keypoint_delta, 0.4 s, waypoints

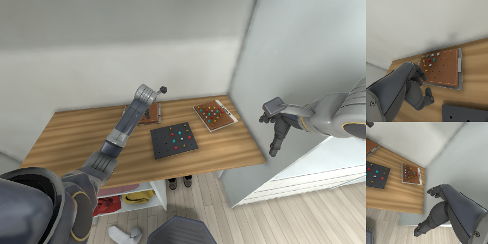R 247 322 236, 0 100 0, 18 0 98, 96, tips 15 -12 123, 21 106 124, 4 106 125, -13 107 122, -28 104 102. L -207 530 511, 0 100 0, 69 0 -73, 11, tips 18 -29 106, 17 -65 108, 6 -44 74, -10 -40 66, -21 -39 59. Base. Camera 619, 0 75 66, 100 0 0

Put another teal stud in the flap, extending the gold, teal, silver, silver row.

R500500500500500500500500500 L571500450490499486510499509t500500500i500500500m500500500r500500500l500500500 B500500500
